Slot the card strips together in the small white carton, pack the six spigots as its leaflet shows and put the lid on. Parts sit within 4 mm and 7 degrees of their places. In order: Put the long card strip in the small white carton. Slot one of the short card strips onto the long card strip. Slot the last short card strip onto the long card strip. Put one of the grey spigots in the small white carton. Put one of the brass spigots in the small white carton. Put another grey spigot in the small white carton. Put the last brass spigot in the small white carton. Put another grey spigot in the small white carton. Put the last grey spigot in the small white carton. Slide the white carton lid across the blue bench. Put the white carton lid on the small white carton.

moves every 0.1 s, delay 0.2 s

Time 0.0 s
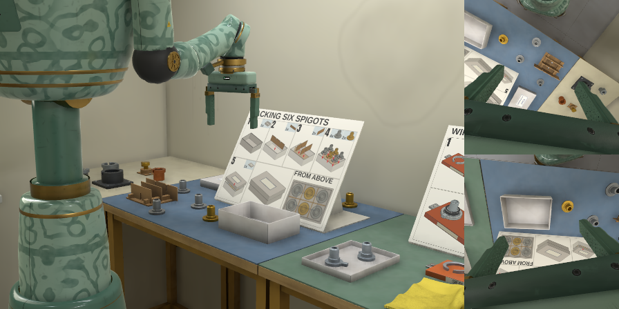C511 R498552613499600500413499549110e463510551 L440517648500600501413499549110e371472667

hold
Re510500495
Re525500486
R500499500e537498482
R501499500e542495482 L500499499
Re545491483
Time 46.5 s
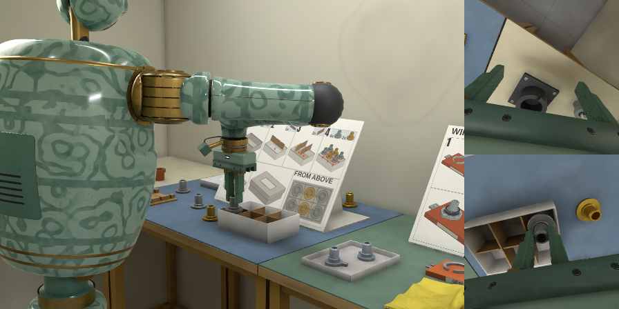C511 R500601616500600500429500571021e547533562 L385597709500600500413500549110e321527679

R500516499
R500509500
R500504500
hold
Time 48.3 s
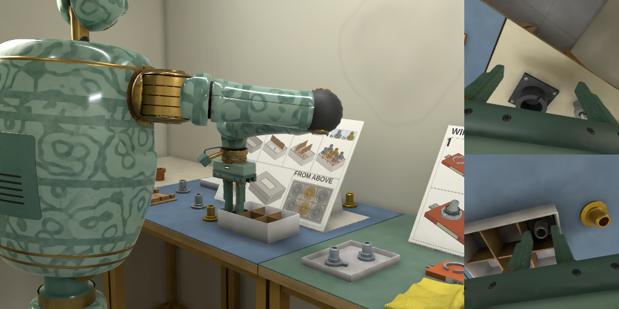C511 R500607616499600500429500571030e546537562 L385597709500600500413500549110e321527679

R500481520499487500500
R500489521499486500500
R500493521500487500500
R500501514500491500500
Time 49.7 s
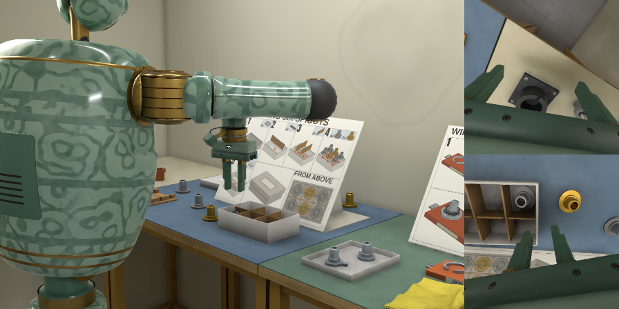C511 R500597629500600500414500551030e545532573 L385597709500600500413500549110e321527679

B491477515
B488471519
B486465523
B485460526
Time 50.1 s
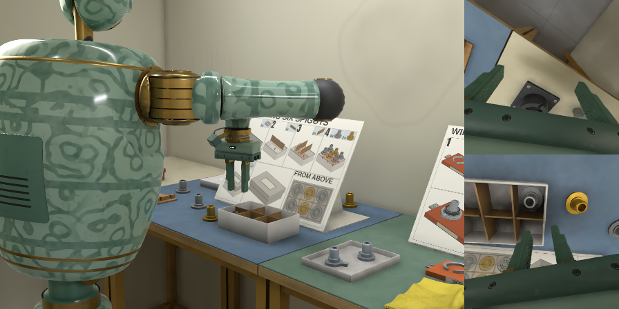C511 R503596625500600500412500547030e549532571 L385597702500600500411500546110e322527671

B483456528
B481453530
B481450533
B481450533
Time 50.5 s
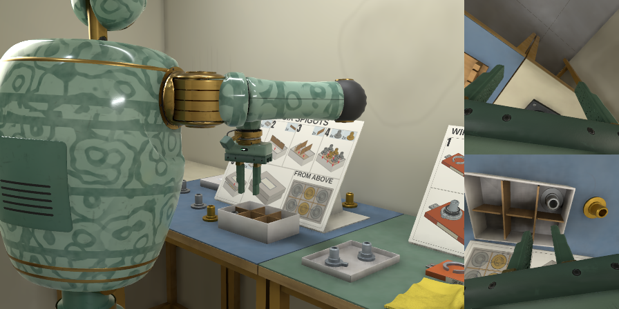C511 R510597619500600500408500540030e560532568 L387598685500600500408500539110e326527651

B480449533
B480449533
B481450533
B482453531
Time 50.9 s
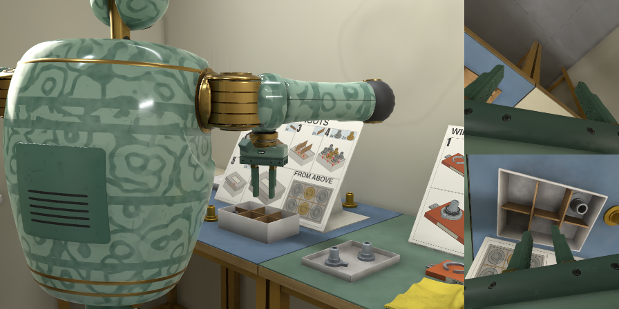C511 R520597611500600500405500531030e574532566 L391598665500600500404500529110e333527625

B483456529
B484460526
B486465523
B488471519
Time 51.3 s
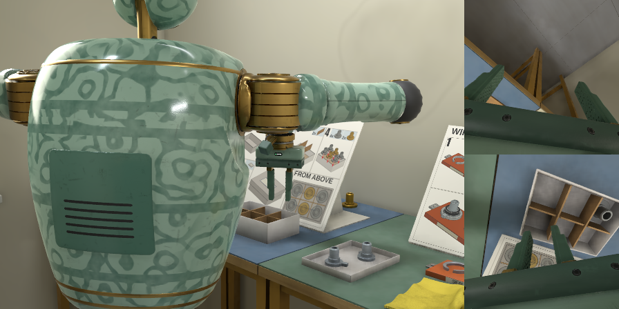C511 R529597605500600500403500522030e587532564 L395597647500600500402500521110e342527601

B491478514
B493484510
B496491506
hold
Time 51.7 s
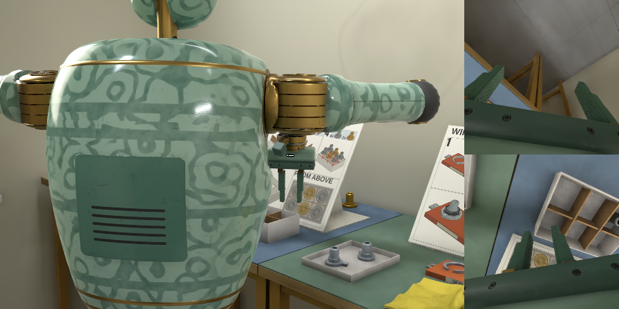C511 R534597601500600500402500518030e596532564 L399597637500600500401500516110e349527587

hold
hold
hold
hold
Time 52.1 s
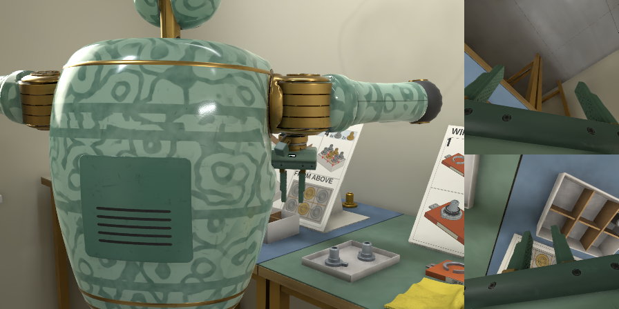C511 R535597601500600500401500517030e597532564 L399598635500600500401500515110e350527584

hold
hold
R511498501502498500500
R525495503505496500500
